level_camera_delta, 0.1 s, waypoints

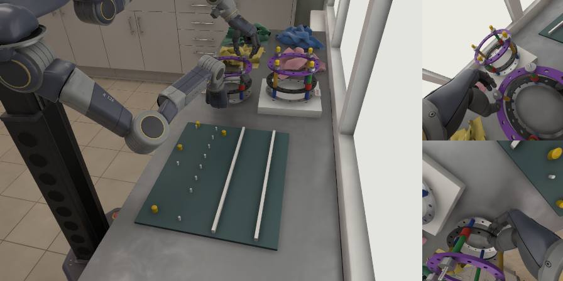R 27 589 1035, 19 31 93, -6 95 -30, 0, tips 15 39 123, 23 54 125, 6 52 126, -10 43 56, -22 42 51. L 108 493 1166, 0 100 0, -95 0 32, 35, tips 15 -22 124, 23 -72 125, 6 -72 125, -10 -40 66, -22 -40 59. Base. Camera 641, -3 62 79, 100 4 0

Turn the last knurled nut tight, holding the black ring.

R499499500500501500500t503526488i499491497m498476482r500499500l500500500 L501500500500428499501t500500500i501499501m500500500r500500500l501501501 B500500500
